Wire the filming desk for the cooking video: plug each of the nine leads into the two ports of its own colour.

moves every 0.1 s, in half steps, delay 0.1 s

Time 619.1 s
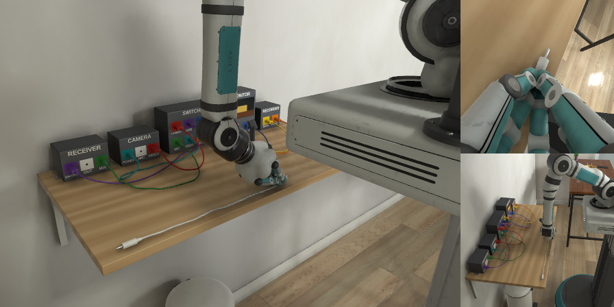C522 R531594453557566549546523414004t500489650i507497651m509508652r498506650l494498650e509452417

R503472500t500517491i482506490m484482489r509484491l517506491
R501472499i481507490m483481488r510483490l519506490
R501476499t500519490i479507489m482480487r510481489l520507489
R504486499t500520489i478508487m482479486r511480488l521508488
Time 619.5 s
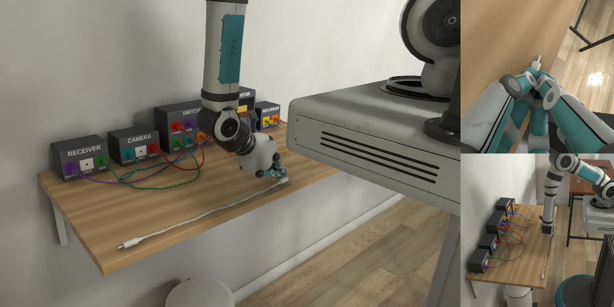C522 R531589453557566549546523414004t500489651i507497651m509508652r498507650l494497650e512447416

Rt500508496i495503498m493493496r502494498l505502498
Rt500507496i496503498m493494497r502495498l504502498
Rm494494496l504502498
Rt500508495i495504497m493492495r503494497
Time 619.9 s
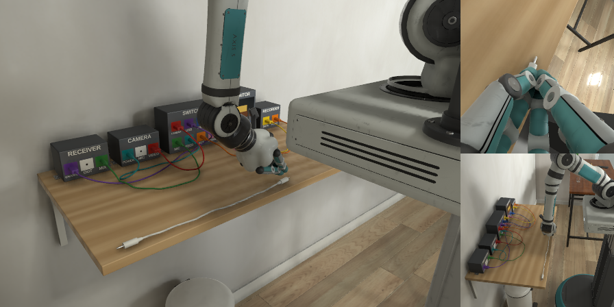C522 R531587453558566549546523414005t500488651i507497651m510509653r498507650l493497651e512446415

Rt500509495i494504496r504493496l505503497
Ri494505496m492491495r505492495
Rt500510495i493505496m491490495r506491495l507504497
hold
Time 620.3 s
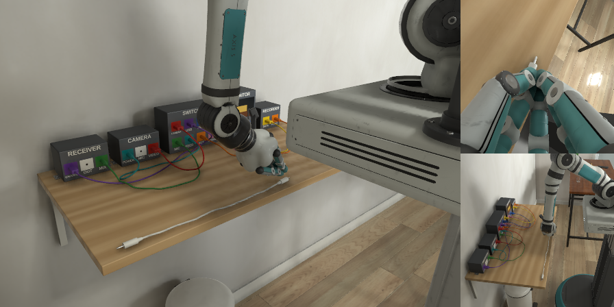C522 R531587453558566549546523414006t500488650i507497651m509508652r498508651l493497651e512446415

Rt500509495m490490494r507491494l506503497
Rl506503495
Rt500509495m489489494r507491494
Ri494505496
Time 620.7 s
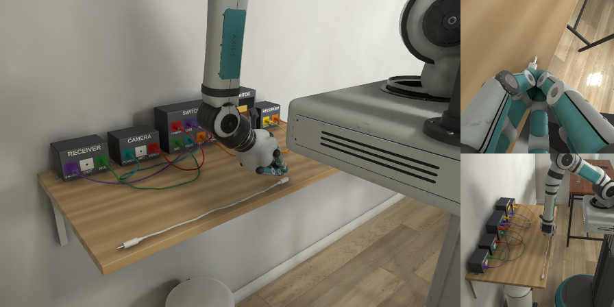C522 R531587453558566549546523414006t500488650i507497651m509509653r498508650l492497651e512446415

R500498497t500503496i499503498m491493496r504495497l501502498
R496498493500498500500t500494497i509500498m498502496r498503498l491499499
R494498490t500489498i516498497m503510497r494509497l485497497
R494498487500496500500t500490498i516498497m502508494r494509496l485497497
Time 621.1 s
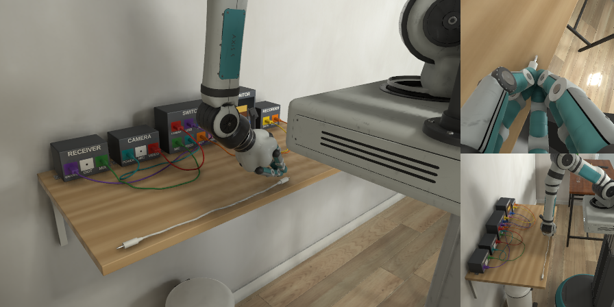C522 R530587452557566549546523414007t500486648i508497649m509509653r497508650l490497650e512446415

R495498486l490497499
R495498486501496501500t500498500i506498500r496505500l496498500
R495498488i501499500m502502500r497502500l500499500
R496500493500498500500t500501500
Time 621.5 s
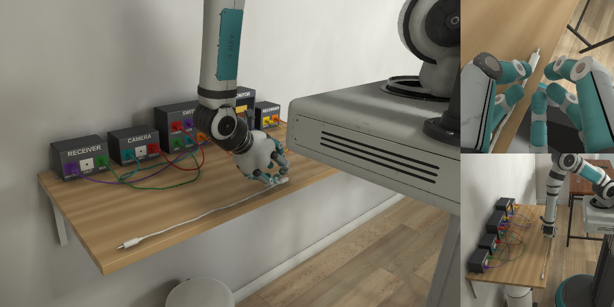C522 R528587449556566551549524416024t500477646i523495647m511516647r491516646l477494647e511446411

R499500496t500501500i499499500l501500500
Rt500501500i498499500l502500500
Rt500501500r499500500
hold
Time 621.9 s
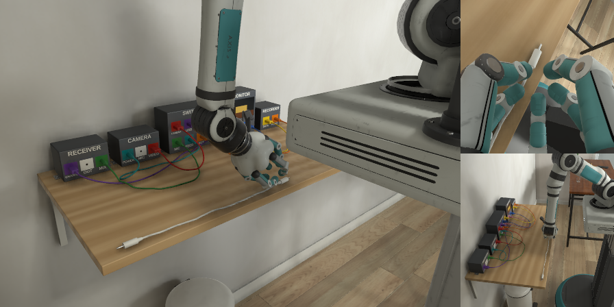C522 R528587448555566551549524416026t500478646i521494647m512517647r489517646l479493647e511446410

hold
R511504509499498501500
R519510518t500501500i499500500r499501500l501500500
R524514527500496500500
R525518528
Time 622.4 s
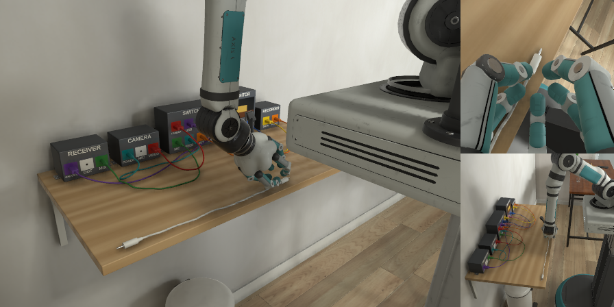C522 R530589451555566551550523417026t500479646i521494647m512517647r488517646l479494647e511446412

R520520520
R511518509500498500500
R505514503
R504512502t500501500i498500500m499498500r500499500l502501500
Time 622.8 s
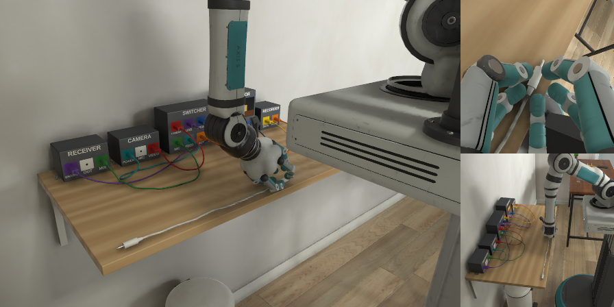C522 R533593454554566552552523418026t500479646i520494647m512517647r488517646l480494647e510450417

R503508500t500505500i495501500m497495500r502496500l505502500
R503508500l504502500
R504508502t500505500i495502500m497495500r500496501l504502500
R504506502t500505500i495502500m496495499r500497501l504502500
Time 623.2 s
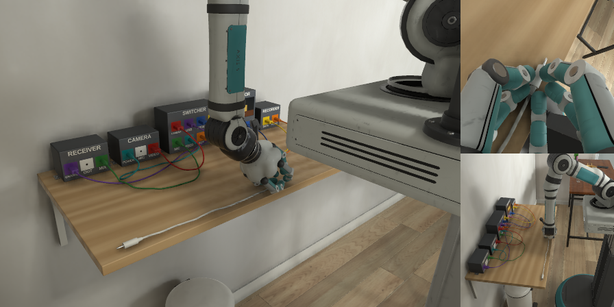C522 R532595454554566552552523418016t500483646i516494647m509513647r493514645l486494646e509452418

R504506502t500505500i495502500m496495500r500497501l503502501
R503506500t500505500i495502500m496495500r500496501l503503501
R503506500t500505500i495502500m496495500r500496501l504503501
R506508500t500506499i494502499m494493501r500495500l505503500
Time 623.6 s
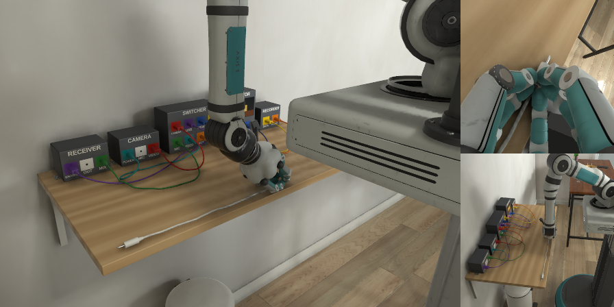C522 R532595454554566552552523418009t500487648i512496648m508509649r495511647l490495647e509452418

Rt500507499i492503501m493492499r501494500l506504502
R507506502t500509498i491503500m492491497r501493501l507504500
Rt500510498i490504499m494495496r502492502l507505499
Rt500513497i490504496m494496496r503490499l507504497
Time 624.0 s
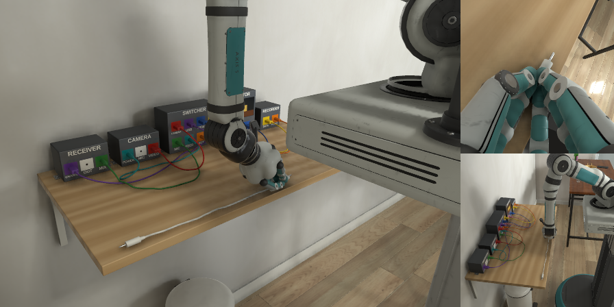C522 R532595454554566553552523418007t500487650i509496651m508508652r497510649l494496650e508453418

hold
Rt500516494i488505494m489490494r504489495l509505495
Rt500528483i468512480m476473479r516473481l529512481
Rt500542468i450518456m465458454r527457457l546518457
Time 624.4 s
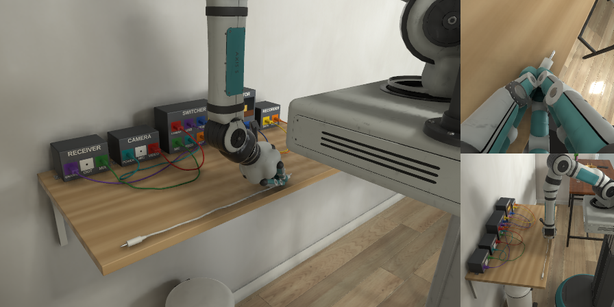C522 R532595454554566553552523418005t500488652i509495652m509507652r498508651l494496650e508453418

Rm466459455r526458458l546517458
Rt500536473i455516462m468462461r523462464l541513464
Rt500537473i455516461m467462460r523461463l542513463
Rt500537472i454517459m467461458r524461461l542514462
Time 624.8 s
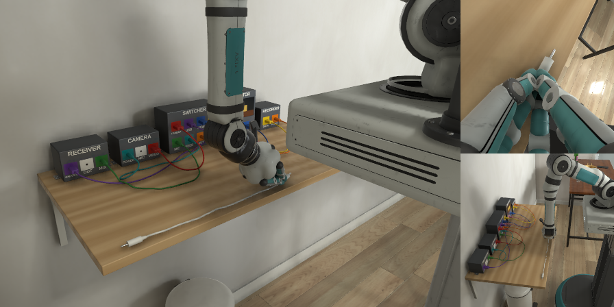C522 R532595455554566553552523418002t500490651i507496651m509505651r500507650l496499649e508453418

Rt500537474i455516462m467462461r523462464l541514464
hold
Rt500537473i454516461m467462460r523461463l542514463
hold
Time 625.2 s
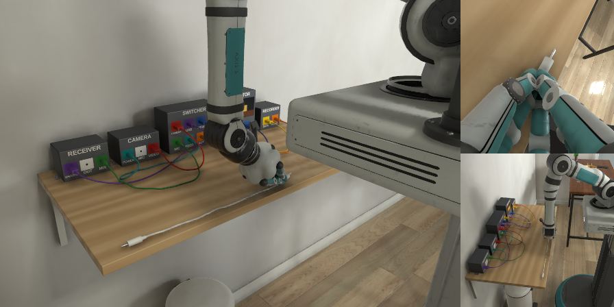C522 R532595455554566553552523418002t500490651i507496651m509505651r500507650l496499649e508453418

Rt500536474i456516463m468463462r522462465l540513465
Rt500537473i455516461m467462460r523462463l541514464
Rt500536474i456516463m468463462r522463465l540513465
Rt500532478i461514470m471468469r519467472l535512472
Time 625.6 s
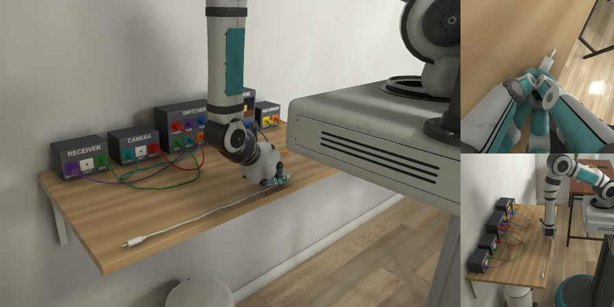C522 R532595455554566553552523418002t500490651i507496651m509505651r500507650l496499649e508453418

Rt500528482i467513477m474472476r515471478l530510479
Ri466513476r516471478
Rt500529482m473471475l530510478
Rt500525486i472511482m477476481r512476484l524508484
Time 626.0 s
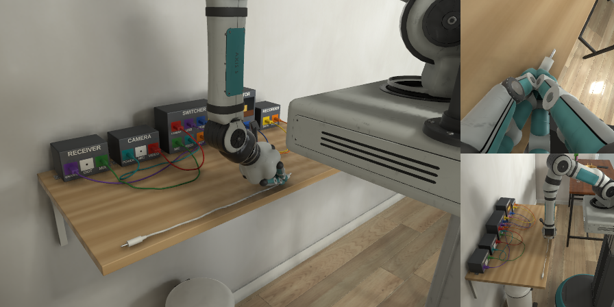C522 R532595455554566553552523418003t500490651i507496651m510505652r500507650l496499649e508453418

Rt500520489i478509488m481482487r508481489l518506490
Rt500521488i477509486m480481485r509480488l519506488
Rt500523487i475510485m479480484r510479487l521507487
Ri473511484m478478483r511478486l522507486
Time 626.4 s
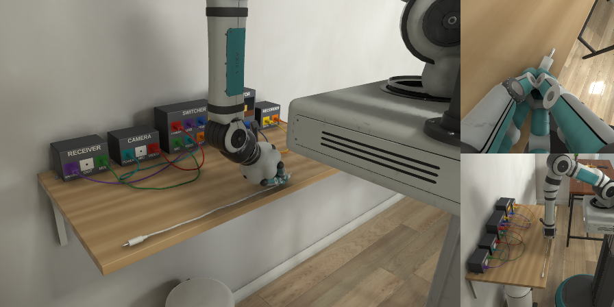C522 R532595455554565553552523418003t500489651i508496651m510506652r500507650l496499649e508453418

Rt500524486i472511483m477477482r512477485l523508485
Rt500525486i471511482m476476481r512476484l524508484
Rt500525485m476475480r512475483l525508483
Rt500526484i470511480m475475479r513474482l526508482
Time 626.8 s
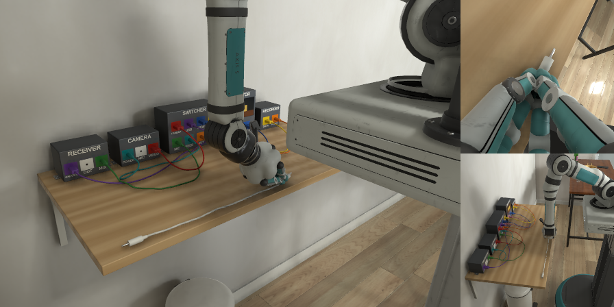C522 R532595455554565553552523418003t500489651i507496651m510505652r501507650l496499649e508453418

Rt500527483i468512479m474474478r514473481l527509481
Rt500528483i467512478m474473477r515472480l529510480
Rt500529483i466513477m473472476r515471479l530510479
Rt500529481i465513475m472471474r516471477l531510477
Rt500530481i464514474m471470473r516470477l531510477
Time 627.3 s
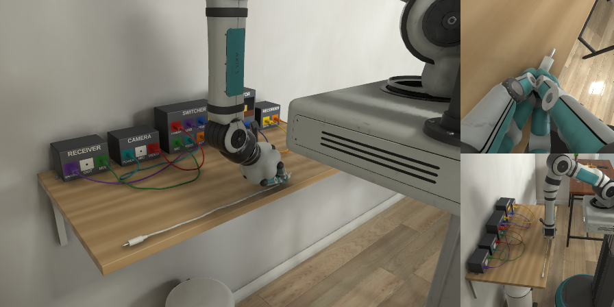C522 R532595455554565553552523418003t500490651i508496651m511505652r501507649l497499649e508453418

Rt500531480i463514473m470469472r516469475l532511476
Rt500532479i462514471m469468470r517467473l534511474
Rt500528483i467512477m472472476r514471479l529509480
Rt500524486i473510483m476478482r510476485l523507485
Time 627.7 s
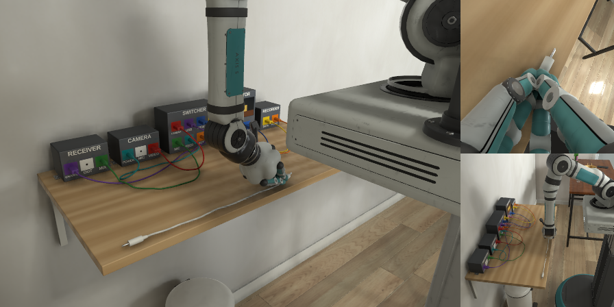C522 R532595455554565553552523418004t500490651i507496651m511505652r502507650l497499649e508453418

R506502500t500519490i479508489m480483488r506482491l516505491
R504498499t500517492i483507491m483487491r504485493l512504494
R504496499t500518491i481508490m482485490r505484492l514504493
R506494500t500519490i480508489m481484488r507482491l516505491
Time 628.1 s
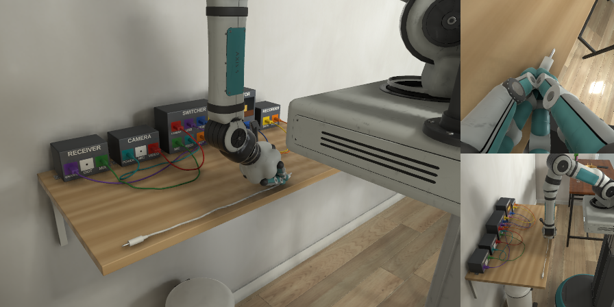C522 R532595455554566553552523418005t500489651i508496651m511506652r501508650l496499649e508453418

R504492499t500520489i478509488m480482487r508481489l518505490
R504490499t500521488i477509487m480481486r509480488l520506488
R503484500t500522488i476509487m479479485r510478487l521506488
R503478500t500522487i475509485m479478483r511477485l522506486
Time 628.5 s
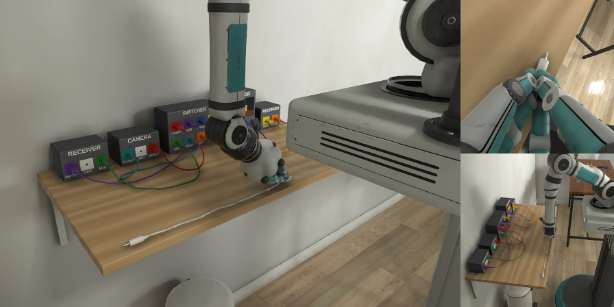C522 R533593455554566553552523418005t500490651i507497651m510507652r500509651l496500649e509451418

R503472500t500523487i474509484m478477482r511475485l523506486
R503468500t500505496i496503498m492496497r499494498l501499499
R503478500i497504498m493497497
Rm494497497l501500499
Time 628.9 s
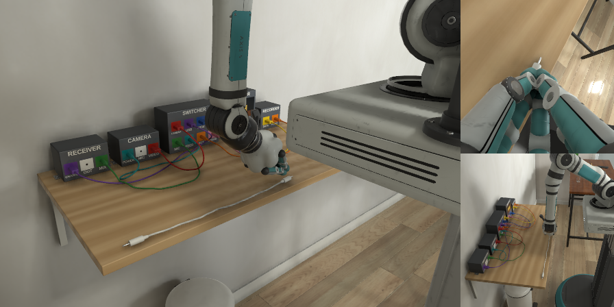C522 R533588455554566553552523418005t500488651i508496651m510506652r499508650l494498650e513446416

Rt500508495i495506497m492494496r502493497l504502498
Rt500509494i494506496m490493495r503492496l506503497
Ri493506496r504492496
Rt500510494i492507495m488492494r505491495l507504496
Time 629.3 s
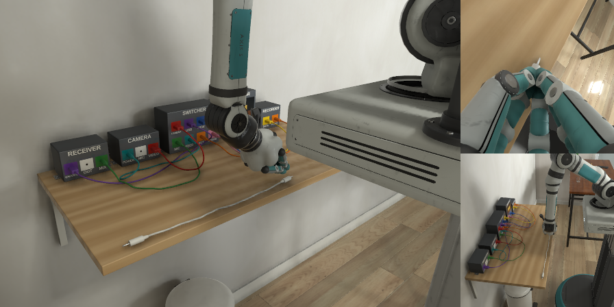C522 R533587455554566552552523418005t500487650i508495651m510506652r499507650l493497650e513445416

Ri492507496
Rt500510495i493507496
Ri494507495m487492494r504491496l506504496
Rl505504496
Rm486492494r503491496
Rt500509495i495507496l505504496
Rt500508495i496507496m488493494r502492496l503503497
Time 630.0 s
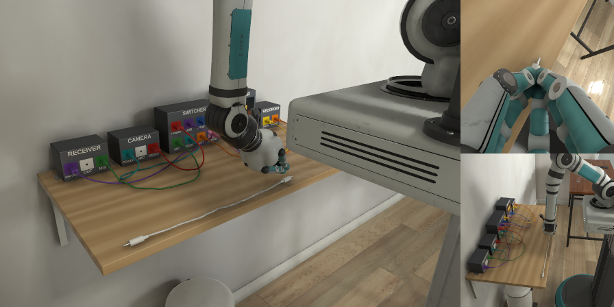C522 R533587455554566553552523418005t500487649i508495650m510506652r499507650l493497650e513445416

R502498496t500500497i504504499m492499497r497499499l496501500
R501498492t500491497i514501498m497507497r491507498l486498499
R498498489t500488498i518499497m501512497r487513499l483497497
R497498487501498501500t500490499m501508495r489514498
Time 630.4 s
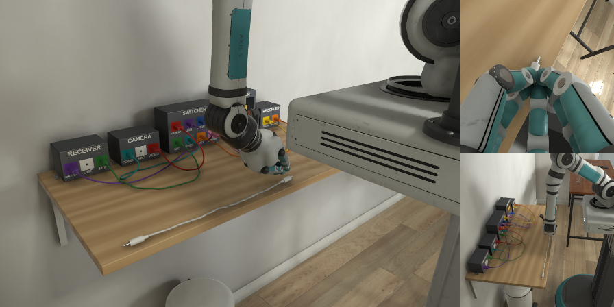C522 R533587454554566553552523418007t500485647i511496649m509509652r496506651l488496650e513445415

R495498488t500496500i508498499r495509498l492498499
R498500489i502498500l498499500
R498500491t500501500i499499500m501501499
R500498494i498499500m501500500l502500500
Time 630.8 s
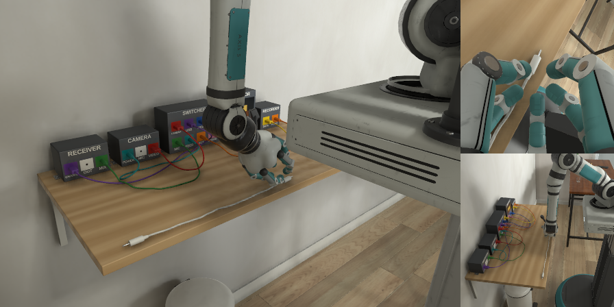C522 R531587451553566553553524418027t500476646i525495646m509517647r488517647l476494647e512445413

Rt500502500i498500500m502500500l502500500
Ri498500500l502500500
Ri498500500
Rl501500500
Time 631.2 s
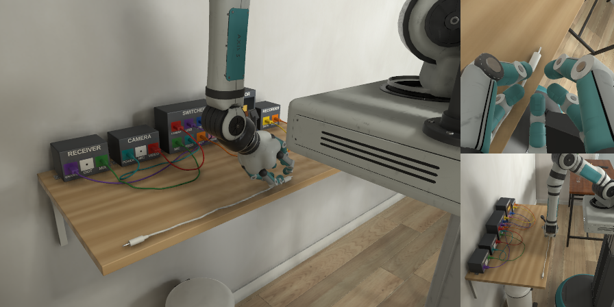C522 R531587451553566553553524418026t500478646i522494646m511517647r488517647l478494647e512445412

Rl501500500
Ri499500500m501500500
R505502503l501500500
R511506512t500501500i498499500l501500500
R517512519
R521516527
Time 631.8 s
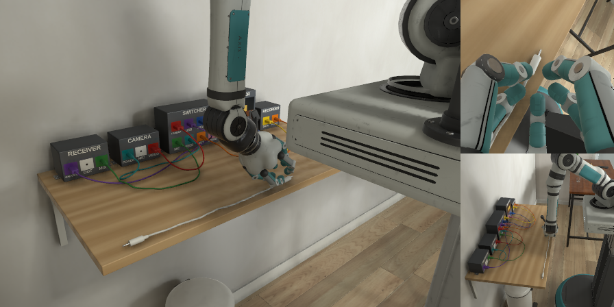C522 R532588452553566553553524418026t500479646i521494646m512517647r488517647l479494647e512446414

R520518525500498500500
R513518515
R507516505
R504512502
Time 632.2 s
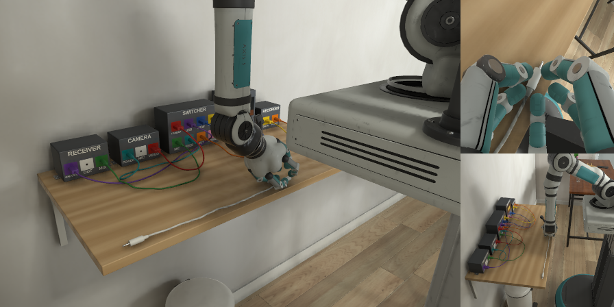C522 R535592457553566554553524419026t500479646i520493646m512517647r488517647l479494647e511449419

R504510502t500502500i498501500m498497500r502496499l503500500
R504508502t500504500i496502500m497496500r503495499l504501500
R504510502t500504500i496502500m497496500r502495500l503502501
Rt500504500i495502500m497495500r501496501l503502501
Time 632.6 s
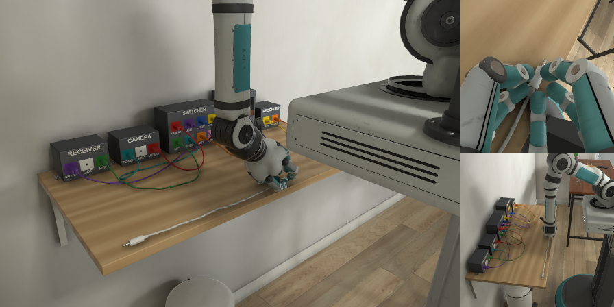C522 R535594457553566554553524419018t500482646i518494647m510514647r492514646l485493646e510451420

R504506499t500504500i495502500m497495500r500497501l502503501
R506506500t500504500i495501500m497495500r501496501l503503501
R506506500t500505500i495502500m496495499r501495500l503504500
R506506500t500505500i495502500m495495499r501495500l503504500
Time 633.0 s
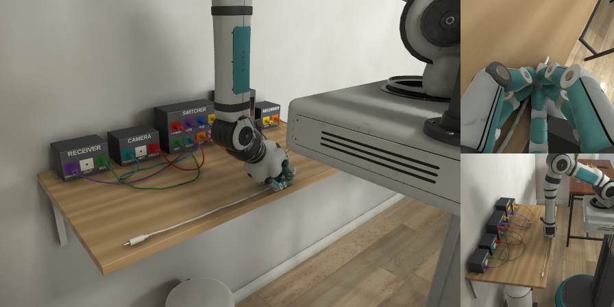C522 R535595457553566554553524419010t500486647i513496647m509510648r496510647l490494647e510452420

R506506500t500506500i494502500m494493501r501493502l504504500
Rt500507499i492503501m493493500r502493502l505505501
Rt500509498i491503500m491491497r502492500l506505501
Rt500510497i490504498m490491495r502491497l507506499
